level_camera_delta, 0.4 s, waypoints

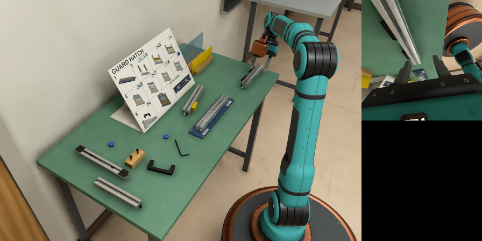R 382 897 1334, -27 87 -42, 83 -1 -55, 56. Camera 977, 0 68 73, 100 0 0

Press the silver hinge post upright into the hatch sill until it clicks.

R483501524500501500500
